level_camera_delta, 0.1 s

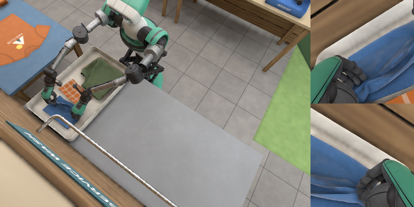R -645 1188 527, 12 99 -12, -57 -3 -82, 0, tips 16 49 120, 20 59 126, 3 56 125, -12 51 121, -27 53 109. L -480 1209 455, -20 98 1, 58 11 81, 41, tips 15 -19 124, 21 -74 125, 4 -75 125, -13 -75 122, -28 -78 109. Base. Camera 1234, 5 91 41, 100 -6 0

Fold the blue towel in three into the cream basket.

R500500500t504525485i499476490m501491495r500500500l500500500 L500500498500499500496t500499500i500503500m500501500r500502500l500503500 B500500500
